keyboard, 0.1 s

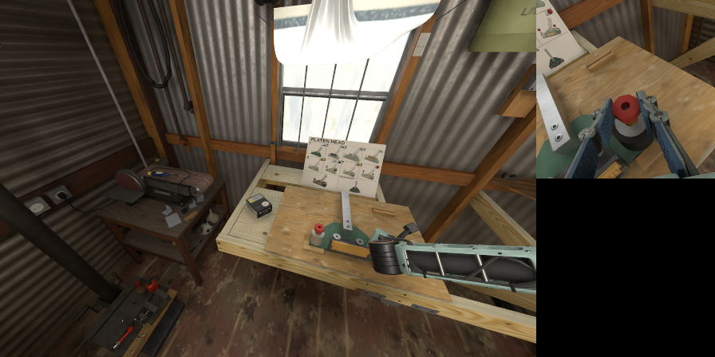R 443 554 399, 59 57 58, 70 0 -71, 36. Base. Camera 688, 0 58 81, 100 0 0

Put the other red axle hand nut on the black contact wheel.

> f2 x10
